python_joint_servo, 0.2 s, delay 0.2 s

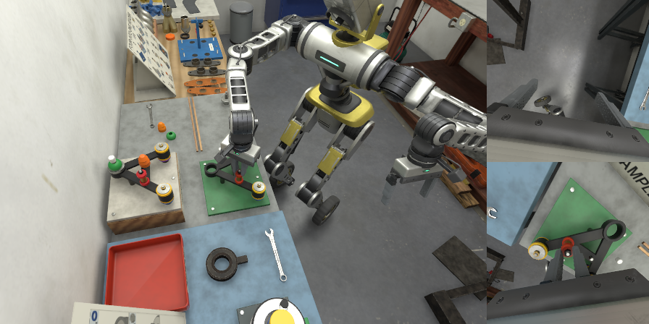R joints 90 -2 -92 51 -89 89 34, 537 25 125, 0 0 -100, 32 -95 0, 19. L joints 133 98 -113 129 -98 109 -92, 303 434 208, 13 22 -97, 87 -50 0, 110. Torso joints 324. Base. Camera 915 416 836, -45 -45 -78, -73 68 3
right.servo_j([1.579, -0.035, -1.604, 0.886, -1.547, 1.551, 0.590])
right.gripper.move(0.019)
left.servo_j([2.319, 1.715, -1.974, 2.247, -1.705, 1.899, -1.607])
left.gripper.move(0.110)
torso.move(0.324)
base.move(0.000, 0.000, 0.000)

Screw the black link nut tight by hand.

right.servo_j([1.577, -0.035, -1.599, 0.887, -1.551, 1.551, -0.244])
